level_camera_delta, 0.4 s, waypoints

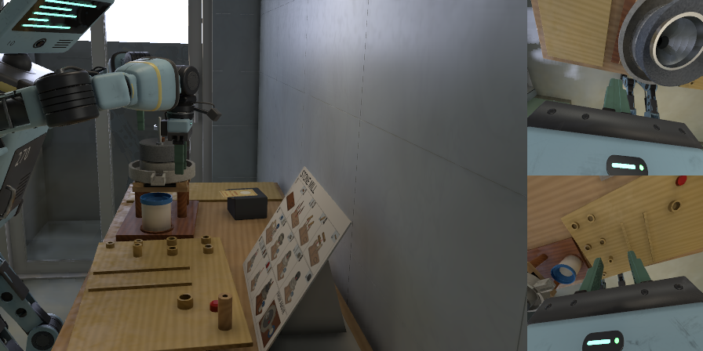R -194 294 1234, -1 100 -1, 4 -1 -100, 44. L -401 276 1725, 1 100 1, 10 1 -100, 0. Base. Camera 1358, 1 24 97, 100 -3 0

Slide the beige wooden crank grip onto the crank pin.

R553559378499520500500 L500500500 B500500500
